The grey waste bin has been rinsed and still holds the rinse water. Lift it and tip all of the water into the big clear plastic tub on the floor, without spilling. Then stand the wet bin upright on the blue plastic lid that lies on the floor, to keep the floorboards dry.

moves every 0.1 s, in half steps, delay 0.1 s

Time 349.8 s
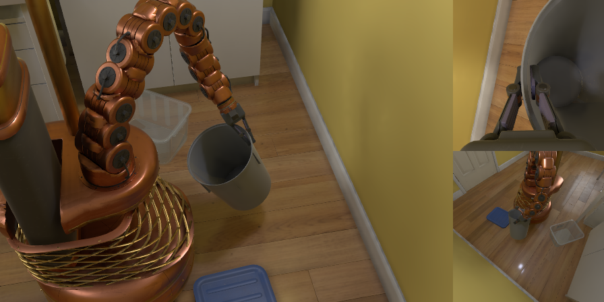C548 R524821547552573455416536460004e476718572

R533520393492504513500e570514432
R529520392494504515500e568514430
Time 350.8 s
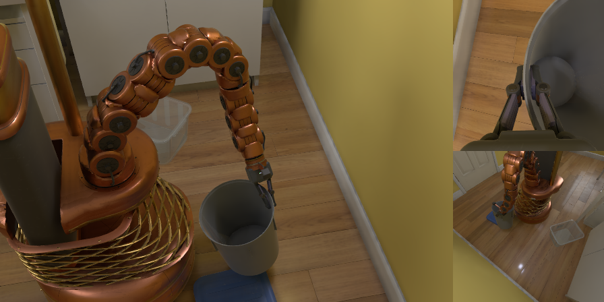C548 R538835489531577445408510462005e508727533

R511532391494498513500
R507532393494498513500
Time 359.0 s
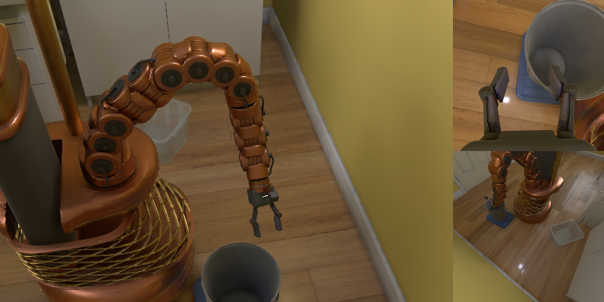C548 R535831465518577438409489460059e513724512

hold
hold
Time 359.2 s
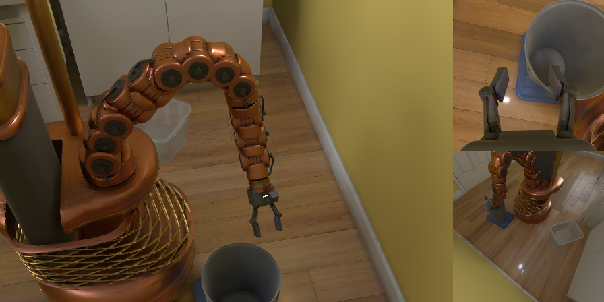C548 R535831465518577438409489460059e513724512

done
